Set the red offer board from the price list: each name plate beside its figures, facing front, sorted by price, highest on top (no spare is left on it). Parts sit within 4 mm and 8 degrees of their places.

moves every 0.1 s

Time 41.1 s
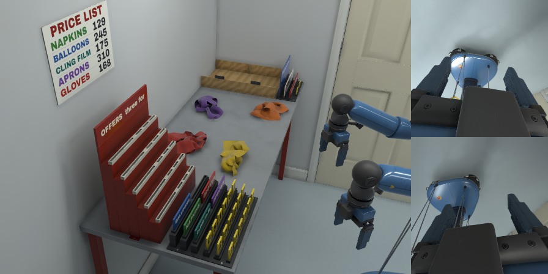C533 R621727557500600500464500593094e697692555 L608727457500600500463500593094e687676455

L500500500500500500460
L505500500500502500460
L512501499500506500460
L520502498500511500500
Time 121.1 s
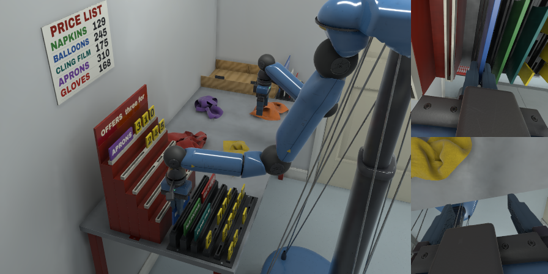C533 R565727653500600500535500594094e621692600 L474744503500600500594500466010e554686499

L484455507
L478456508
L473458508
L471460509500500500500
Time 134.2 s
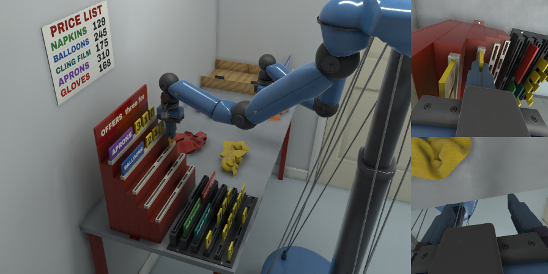C533 R566727653500600500535500594094e621692600 L465716575500600500594500466005e532665532

hold
L500504501
hold
L500505501
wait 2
L500503500500500500513
L500502500
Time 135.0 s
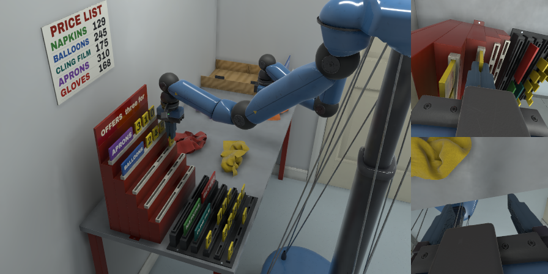C533 R566727652500600500535500594094e621692600 L465716575500600500594500466005e532665532

L500501500
hold
hold
L500500500500500500500
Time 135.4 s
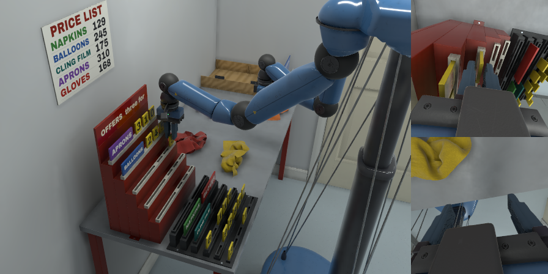C533 R566727653500600500535500594094e621692600 L465716576500600500594500466018e532666532

hold
hold
hold
hold
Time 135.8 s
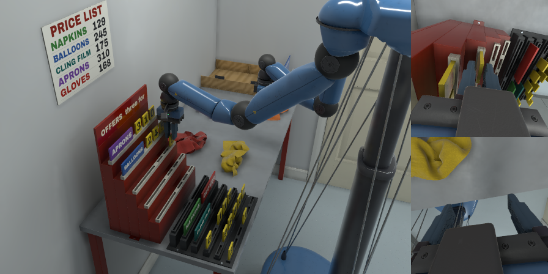C533 R566727653500600500535500594094e621692600 L465716576500600500594500466018e532665532

hold
hold
L500492500
L501483500500500501500
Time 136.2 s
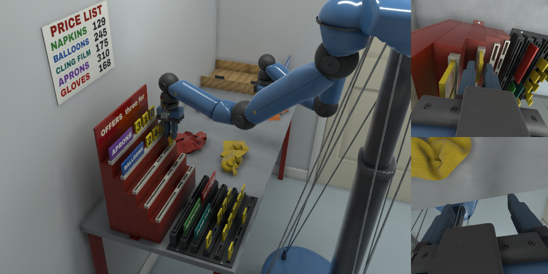C533 R566727653500600500535500594094e621692600 L465716575500600500594500466018e532665532

L503473499502500505500
L507468497503500509500
L517473494503500509500
L528484491503500507500
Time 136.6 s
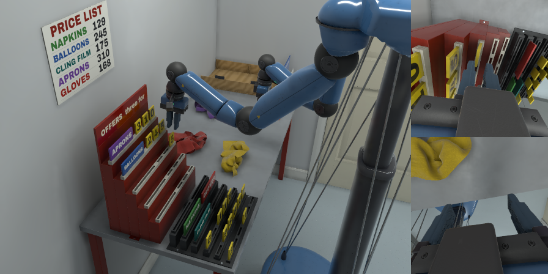C533 R566727653500600500535500594094e621692600 L467704575491599503594510466018e538671530

L538502488502500505500
L543517485
L544527484499500499500
L544532485498500496500
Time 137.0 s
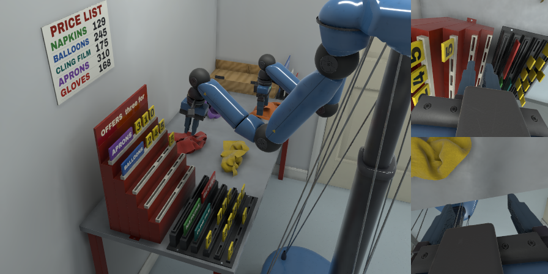C533 R566727653500600500535500594094e621692600 L487708568485599505593516466018e554683521

L543535486498500494500
L541536487497500493500
L539537487497500492500
L539538487497500492500
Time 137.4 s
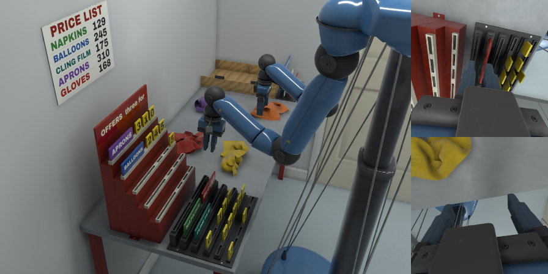C533 R566727653500600500535500594094e621692600 L505724562495600501594505466018e567689513

L539538487498500495500
L538538487
L537538487500500499500
L536538487
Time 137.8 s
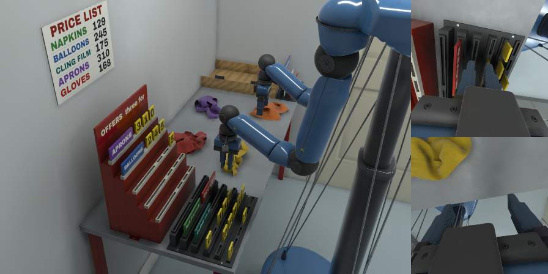C533 R566727653500600500535500594094e621692600 L522741557499600499594500466018e580692502

L535536488
L532532489
L524523492
L515514495
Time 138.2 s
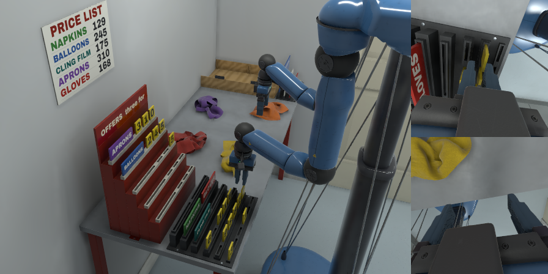C533 R566727653500600500535500594094e621692600 L535754552500600499594500466018e589692493

L507506497
L502502499
hold
hold
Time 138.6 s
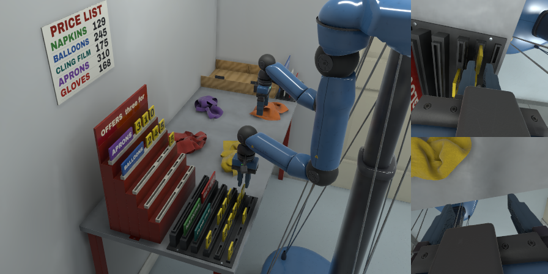C533 R566727653500600500535500594094e621692600 L537757551500600500594500466018e590692492

L500510501
L500520501
L500516500
L500507500
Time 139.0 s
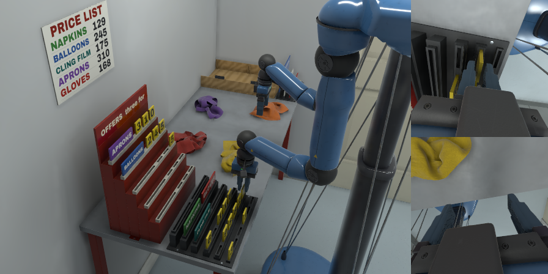C533 R566727653500600500535500594094e621692600 L537762552500600499594500466018e590692493

hold
L500500500
L500500500500500500482
hold
hold
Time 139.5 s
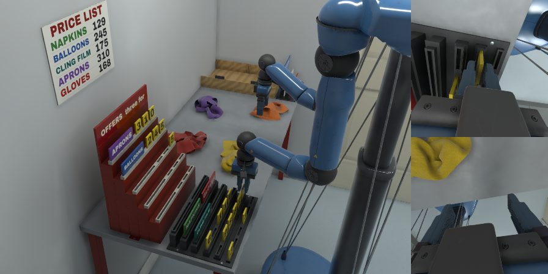C533 R566727653500600500535500594094e621692600 L537763552500600500594500466013e590692493

hold
hold
hold
L500498500
L500493500
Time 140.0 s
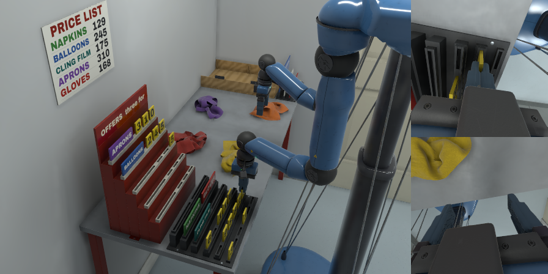C533 R566727653500600500535500594094e621692600 L537763552500600500594500466005e590692493

L500486500
L497473500
L493461501
L486455503
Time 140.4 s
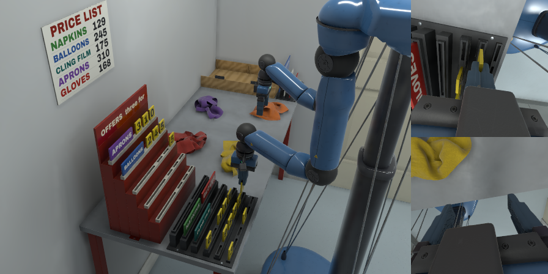C533 R566727653500600500535500594094e621692600 L536751552500600500594500466005e590692493

L479455504
L472458504500500500500
L466461505500500501500
L462464505501500504500
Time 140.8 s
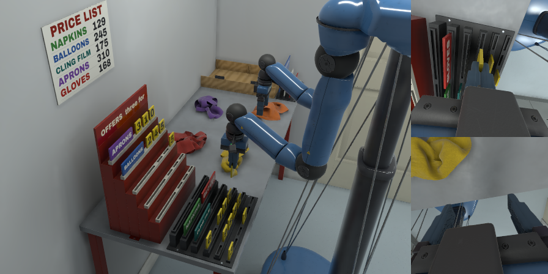C533 R566727653500600500535500594094e621692600 L524733554499600500594501466005e582692501

L459467505502500506500
L457470505502500507500
L455472506502500507500
L454475507502500506500
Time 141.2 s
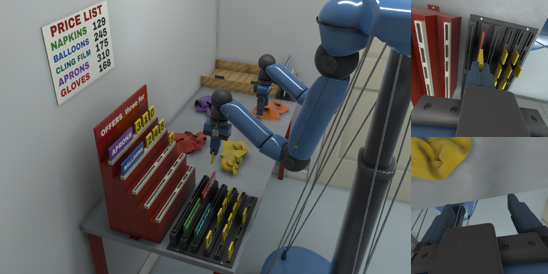C533 R566727653500600500535500594094e621692600 L505719556490599503593511466005e570690509

L453478507502500504500
L452482507
L451484507499500499500
L451487507498500496500
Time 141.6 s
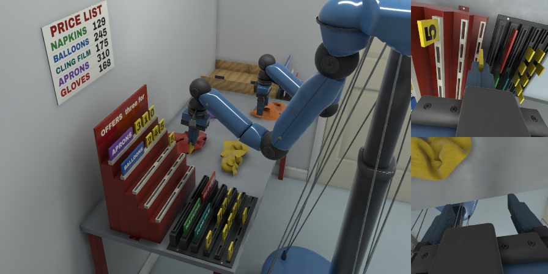C533 R566727653500600500535500594094e621692600 L484711559488599504593513466005e553683517

L452491507498500495500
L456497507498500495500
L461502506498500495500
L474506504498500496500
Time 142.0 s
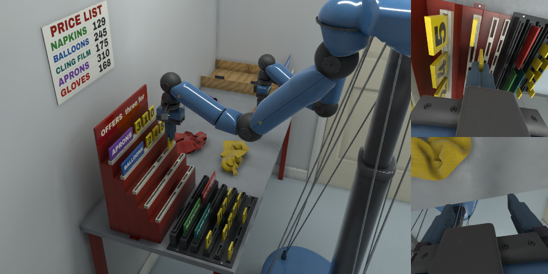C533 R566727653500600500535500594094e621692600 L464709562497600501594503466005e534670525

L488508503499500497500
L497506501
hold
L501500499500500500500
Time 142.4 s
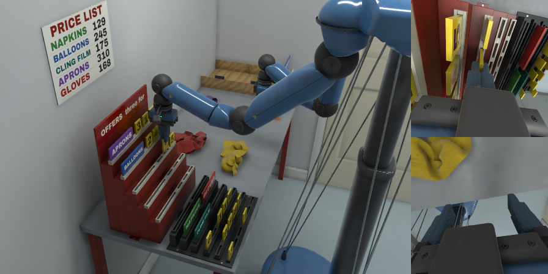C533 R566727653500600500535500594094e621692600 L460711563499600500594501466005e530667526

hold
L500501500
L501502500
L502503499
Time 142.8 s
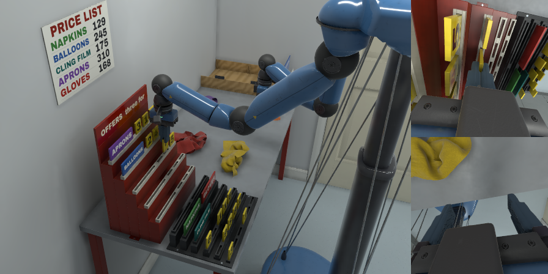C533 R566727653500600500535500594094e621692600 L460712562500600500594500466005e530667526

L501504499
L500505499
L500505500
L500505500
